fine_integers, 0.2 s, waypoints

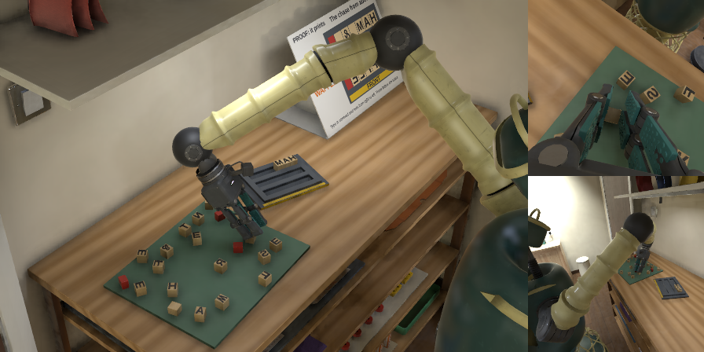R 659 -11 55, -56 -14 -82, -25 97 0, 21. Base. Camera -11 1078 1150, 41 -69 -60, -86 -51 0
65871,-1137,5536,3172,-25133,978,2083,0,0,0

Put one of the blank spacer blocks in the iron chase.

65941,-1418,7843,3230,-25130,989,1305,-6,1,-1
